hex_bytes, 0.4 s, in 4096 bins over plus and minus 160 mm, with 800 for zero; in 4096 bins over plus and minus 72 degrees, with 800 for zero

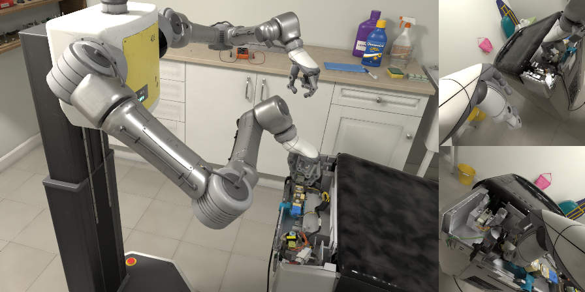R 275 638 907, -1 100 0, 96 1 -26, 15, tips 16 35 134, 25 68 135, 0 64 136, -11 46 60. L 297 482 1171, 0 100 0, -71 0 70, 16, tips 16 -28 122, 17 -73 124, 7 -47 80, -11 -44 71. Base. Camera 700, 3 51 86, 100 -5 0

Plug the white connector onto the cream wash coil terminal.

7E98048137EF7F27E8FE7800800800800800800800800800800800800800800800800800800D83800800800800800800800800800800800800800800800
